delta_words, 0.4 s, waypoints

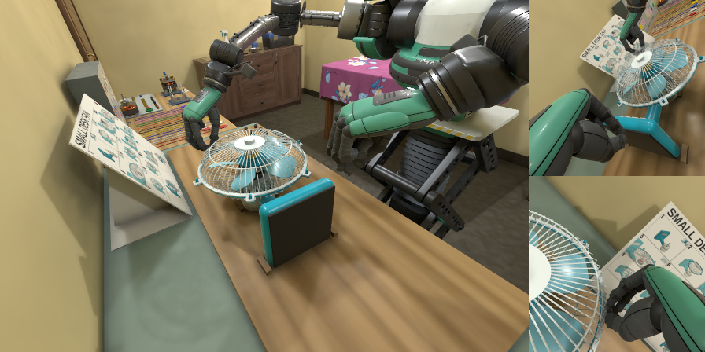R -169 273 550, -3 100 -3, -73 -4 -68, 7, tips 16 35 124, 24 56 125, 6 58 125, -10 43 56, -22 41 51. L 106 210 315, -23 97 10, 91 24 -33, 0, tips 15 -40 124, 17 -52 125, 6 -44 68, -10 -41 60, -21 -40 55. Base. Camera 1246, -5 57 82, 100 9 0

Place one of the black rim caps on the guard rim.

R up 1 open 6t500496500i500504500m500504500r500500500l500500500 L right 0t501497499i500504499m500500500r500500500l501501500 B500500500
